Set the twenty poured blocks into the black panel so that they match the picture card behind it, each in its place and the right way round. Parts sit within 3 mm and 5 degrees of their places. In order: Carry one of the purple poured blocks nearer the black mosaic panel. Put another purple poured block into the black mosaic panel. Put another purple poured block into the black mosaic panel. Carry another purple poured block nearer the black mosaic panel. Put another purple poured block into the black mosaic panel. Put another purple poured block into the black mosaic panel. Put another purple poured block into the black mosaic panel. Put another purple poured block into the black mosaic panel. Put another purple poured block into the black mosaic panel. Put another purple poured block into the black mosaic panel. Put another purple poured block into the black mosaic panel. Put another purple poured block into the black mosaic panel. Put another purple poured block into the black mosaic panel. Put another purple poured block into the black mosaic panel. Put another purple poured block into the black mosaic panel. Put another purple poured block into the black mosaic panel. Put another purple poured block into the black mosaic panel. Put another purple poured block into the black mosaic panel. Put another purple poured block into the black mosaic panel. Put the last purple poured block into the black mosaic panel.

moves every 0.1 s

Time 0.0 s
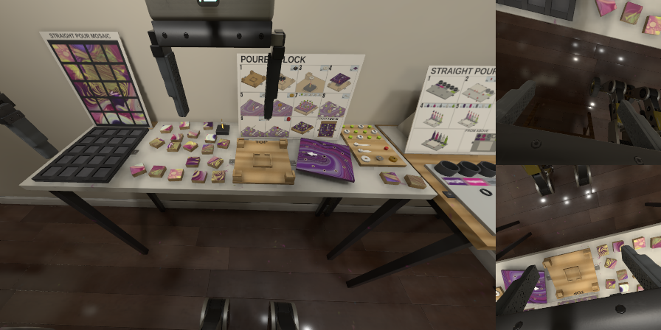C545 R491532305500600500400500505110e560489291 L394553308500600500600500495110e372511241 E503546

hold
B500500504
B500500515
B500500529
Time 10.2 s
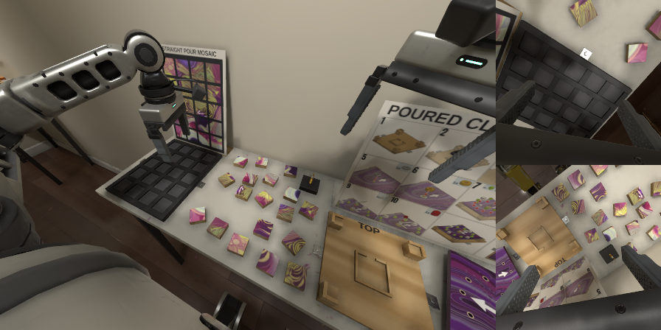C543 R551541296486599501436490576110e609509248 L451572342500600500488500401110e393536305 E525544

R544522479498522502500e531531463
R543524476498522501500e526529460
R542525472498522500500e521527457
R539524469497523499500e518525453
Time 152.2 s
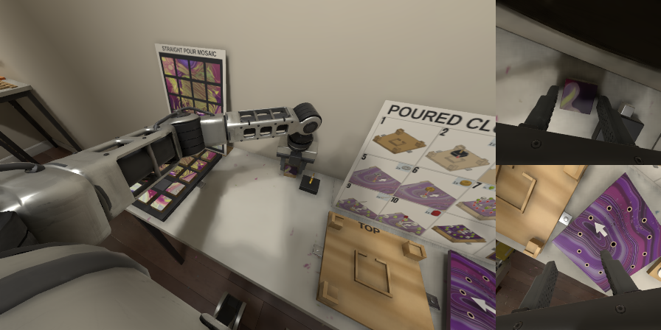C543 R599580253500600500595500532058e620533185 L537607352505599516595500470052e464552326 E525544

L500503500500500500460
L500500500501500500460
L500500500500500500460
L500500500500500500490
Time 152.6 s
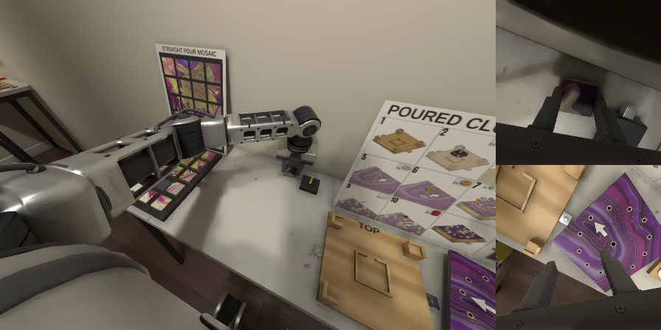C543 R599580253500600500595500532058e620533185 L537608352505599516595500470041e464553326 E525544

L500498500500500500490
L500487500500500500490
L496476500500499500500
L480473497500494500500
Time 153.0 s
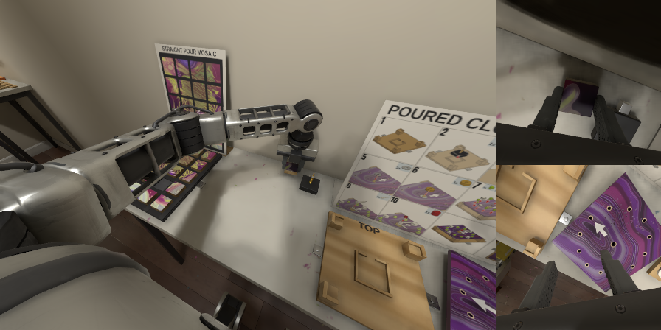C543 R599580253500600500595500532058e620533185 L537603352505598517595500470041e463550327 E525544

L461477495500487500500
L447486494500482500500e451496504
L440496492499479500500e446498500
L437501491499477500500
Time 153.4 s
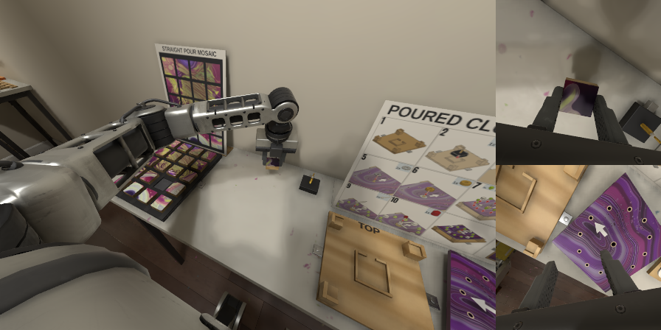C543 R599580253500600500595500532058e620533185 L516596350502598518600500494041e444549329 E525544

L436501491499475500500
L435501490500473501500
L435501490500472501500
L436501491499472500500
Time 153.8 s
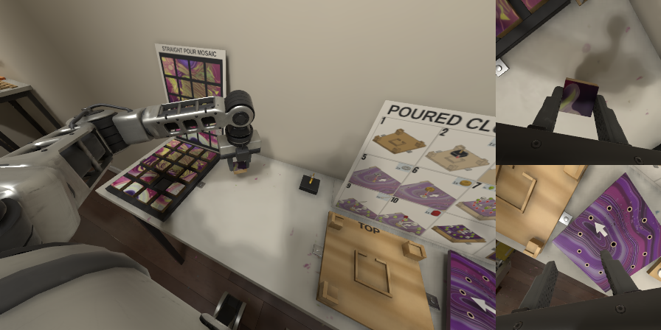C543 R599580253500600500595500532058e620533185 L489596346495598517595499532041e421549323 E525544

L436501491499472500500
L436501490499472501500
L437500490500473501500
L437500490500475500500
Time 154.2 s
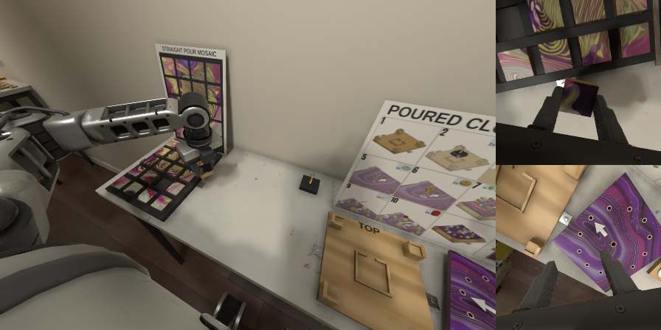C543 R599580253500600500595500532058e620533185 L461596342488598513574500567041e399544310 E525544

L438501491500477500500
L441502491499479500500
L447503492499483500500
L462508494500488500500
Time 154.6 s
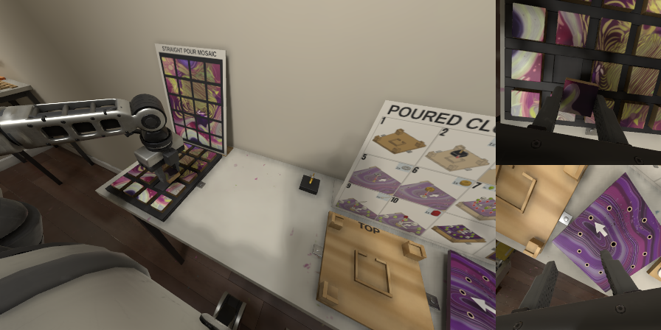C543 R599580253500600500595500532058e620533185 L436597338486599509549500587041e385534293 E525544

L478513496500493501500
L491510499
L498504500
hold
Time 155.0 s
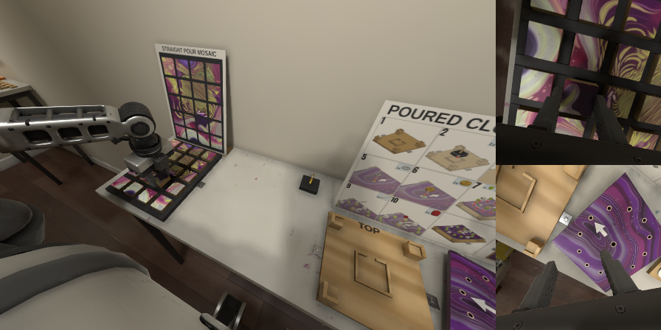C543 R599580253500600500595500532058e620533185 L430601337484598508544500590041e383532290 E525544

hold
L500505500
L500509500
L500509500
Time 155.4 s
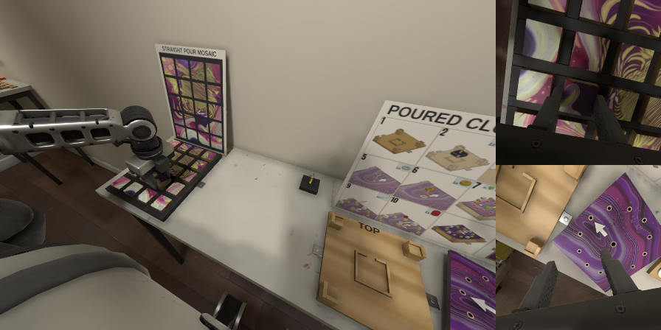C543 R599580253500600500595500532058e620533185 L430603337484598508544500590041e383532290 E525544

L501507500
L501506500
L500505501
L500503501
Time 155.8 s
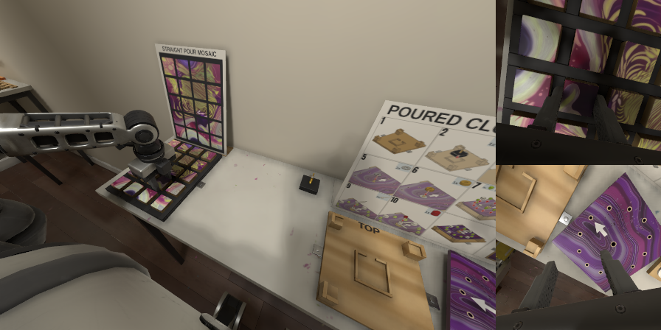C543 R599580253500600500595500532058e620533185 L430605337484598507544500590041e383533291 E525544

hold
hold
L500502500500500500510
L500502500500500500508
hold
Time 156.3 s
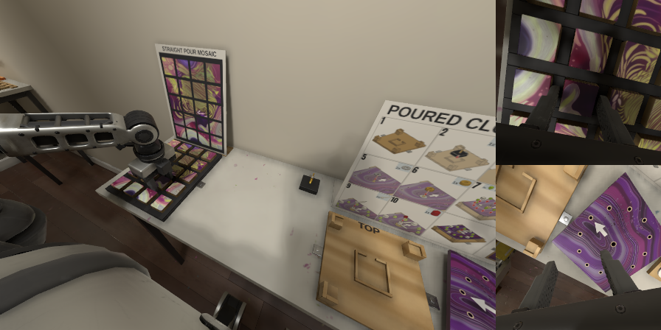C543 R599580253500600500595500532058e620533185 L430606337484598508544500590050e383533291 E525544

hold
L499495500
L499484500
L490474500500500499500
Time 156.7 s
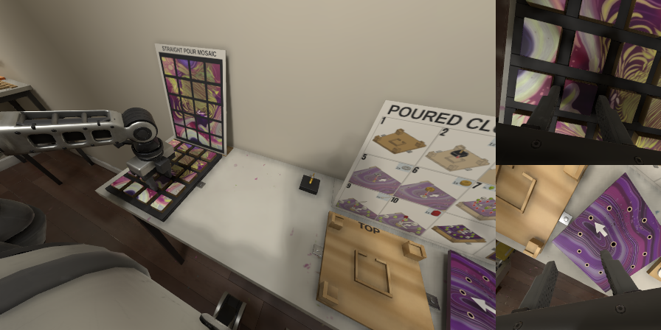C543 R599580253500600500595500532058e620533185 L430603337484598508544500590049e383532290 E525544

L472472499499500498500
L457473499498500496500e487480464
L449475499498500495500e489482461
L447477499497500494509e492486465
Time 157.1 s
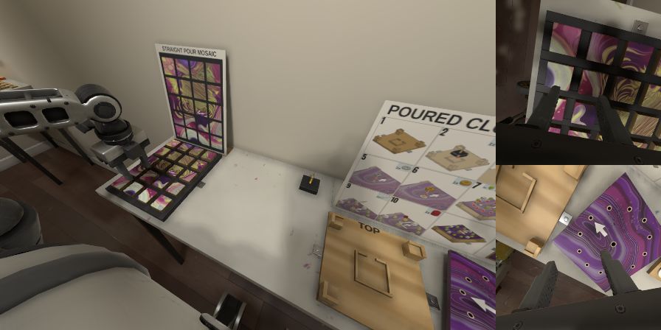C543 R599580253500600500595500532058e620533185 L414591337490599506544500590049e378524276 E525544

L446477498497500494500
L448478498497500494500
L451479499497500495500
L459482500498500497500
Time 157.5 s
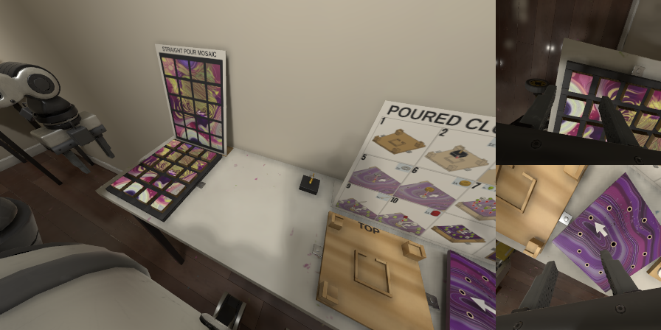C543 R599580253500600500595500532058e620533185 L391581337499600501544500590058e376520266 E525544

L471487499499500498500
L483492499
L493497500
hold
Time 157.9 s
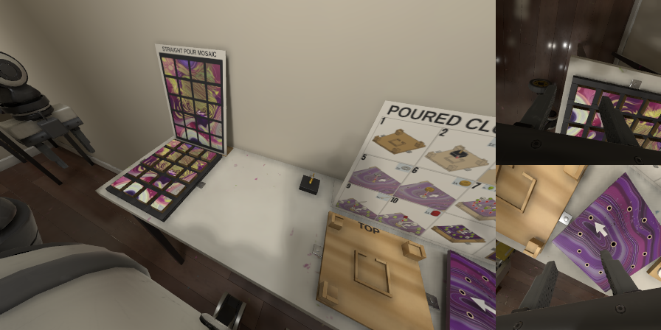C543 R599580253500600500595500532058e620533185 L383577336501600500544499590058e376519264 E525544

hold
hold
hold
hold
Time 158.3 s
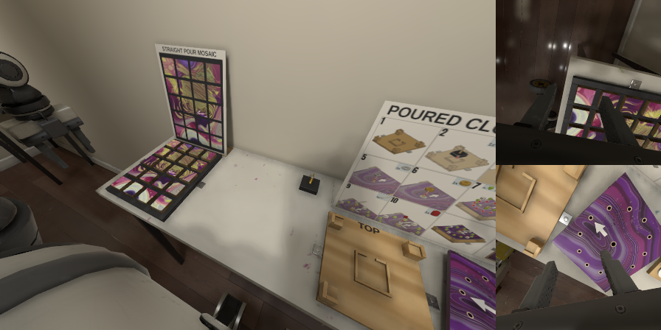C543 R599580253500600500595500532058e620533185 L383578336500600500544500590058e376519264 E525544

hold
hold
hold
hold
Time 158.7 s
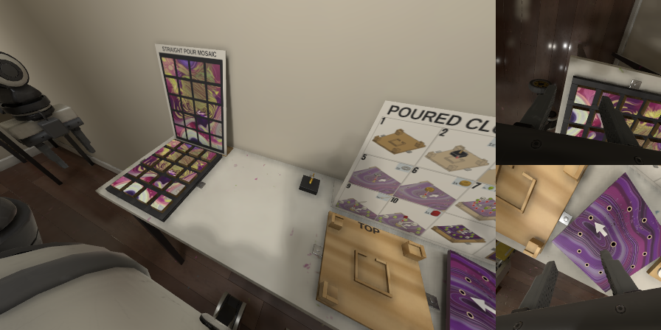C543 R599580253500600500595500532058e620533185 L383578336500600500544500590058e376519264 E525544

done
